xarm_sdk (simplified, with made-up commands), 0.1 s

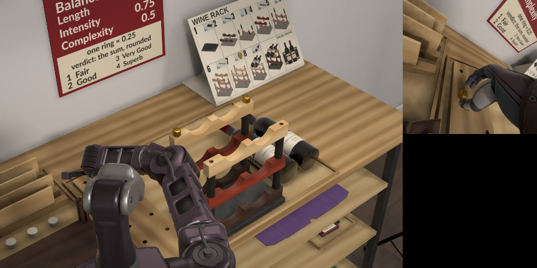R 686 -113 56, 0 0 -100, 97 -25 0, 32, tips 13 17 104, 20 61 105, 6 62 105, -8 34 56, -18 33 50. Base. Camera -593 142 1209, 73 -32 -61, -41 -91 -1
arm.set_servo_cartesian([686.3, -113.4, 55.8, 179.8, -0.1, 75.5])
arm.set_gripper_position(341)
arm.move_thumb(12.8, 16.7, 104.2)
arm.move_index(20.1, 61.4, 105.1)
arm.move_middle(5.6, 61.9, 105.0)
arm.move_ring(-8.3, 33.5, 55.7)
arm.move_little(-18.0, 32.5, 49.8)
base.move(0.0, 0.0, 0.0)

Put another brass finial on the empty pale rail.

arm.set_servo_cartesian([686.9, -113.0, 40.9, 179.7, -0.2, 75.5])
arm.set_gripper_position(255)
arm.move_thumb(12.8, 20.1, 104.2)
arm.move_index(20.1, 56.4, 105.1)
arm.move_middle(4.8, 57.7, 105.0)
arm.move_ring(-8.4, 33.6, 55.8)
arm.move_little(-17.4, 32.3, 49.0)
base.move(0.1, 0.0, 0.0)
